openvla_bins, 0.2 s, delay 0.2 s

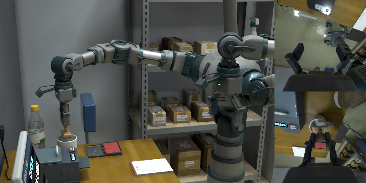R -285 111 1468, -1 96 29, -42 -26 87, 30. L 254 82 1082, 0 96 28, -45 -26 86, 96. Base. Camera 694, 0 -96 -28

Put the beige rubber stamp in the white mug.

130 132 125 128 131 129 53 128 128 128 128 128 128 255 128 128 128
